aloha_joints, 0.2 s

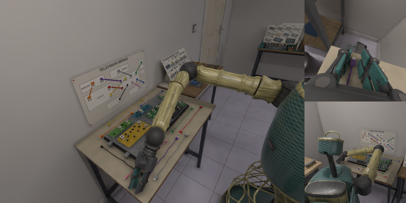R joints 98 21 72 100 80 30 21, 769 217 31, 28 65 -71, 91 -40 0, 25. Torso joints 517. Base. Camera 584 549 718, 20 -81 -55, -98 -20 -7
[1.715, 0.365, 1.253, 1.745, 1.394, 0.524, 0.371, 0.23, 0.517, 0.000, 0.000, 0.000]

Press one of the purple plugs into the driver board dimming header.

[1.717, 0.365, 1.252, 1.744, 1.414, 0.529, 0.355, 0.09, 0.517, 0.000, 0.000, 0.000]
